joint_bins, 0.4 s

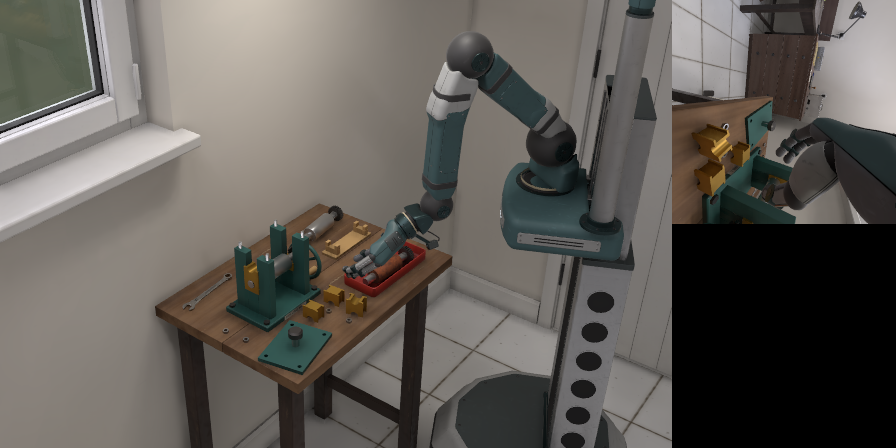R joints -33 38 140 -59 -66, 477 246 137, 79 -14 -59, 17 99 0, 42, tips 15 18 124, 24 75 126, 7 75 125. Torso joints 658. Base. Camera 168 1896 1266, 18 -84 -52, -98 -21 0

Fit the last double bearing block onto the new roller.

128 167 113 103 128 111 128 128 128 128 128 128 128 128 128 128 128 128 128
